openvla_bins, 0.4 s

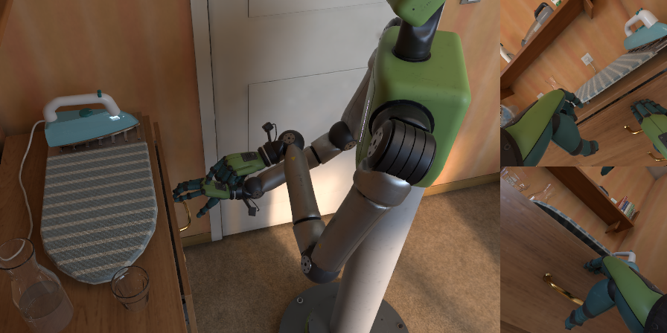R -196 127 1428, -82 53 22, -52 -54 -67, 96, tips 15 -12 123, 21 104 125, 4 106 125, -13 107 122, -28 104 102. L -78 48 1248, -51 73 46, 81 21 55, 49, tips 15 -3 124, 15 -90 125, 6 -44 74, -10 -40 66, -21 -39 60. Camera 1175, 0 -73 -68

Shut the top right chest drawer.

106 133 123 128 126 130 255 128 128 128 128 128 128 127 129 128 128 128 128 128 128 128 128 128 128 128 128 128 129 128 128 128 128 128 128 128 128 128 128 128 128 128 128 128
